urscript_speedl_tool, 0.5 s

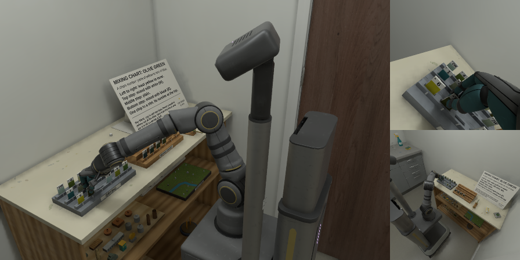R -384 681 877, -10 99 6, -85 -12 51, 0, tips 12 36 104, 17 45 105, 1 44 105. Base. Camera 1535, -1 46 89, 100 3 0

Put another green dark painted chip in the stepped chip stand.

speedl(in_tool([-0.009, 0.011, -0.091, 0.00, 0.00, 0.00]), a=5)
rq_move(255)
set_thumb([0.000, 0.000, 0.000])
set_index([0.000, 0.000, 0.000])
set_middle([0.000, 0.000, 0.000])
set_base([0.000, 0.000, 0.000])
